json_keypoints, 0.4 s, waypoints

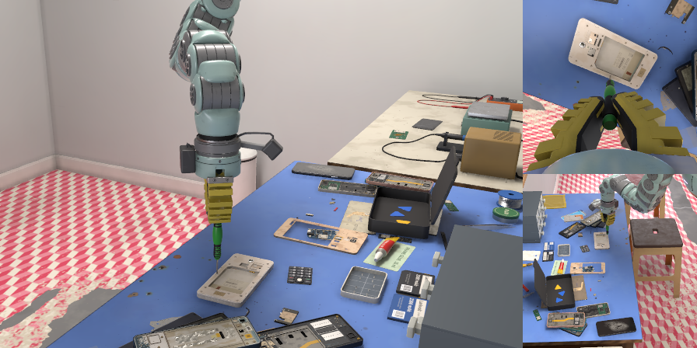R 431 -322 118, 1 -1 -100, 58 -82 1, 7. Camera 824 -1044 472, -38 86 -33, 91 41 3
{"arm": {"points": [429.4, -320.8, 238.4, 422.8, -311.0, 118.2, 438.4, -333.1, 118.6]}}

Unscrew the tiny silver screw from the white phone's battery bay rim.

{"arm": {"points": [428.1, -320.5, 236.3, 418.3, -320.2, 116.2, 439.8, -321.4, 116.4]}}
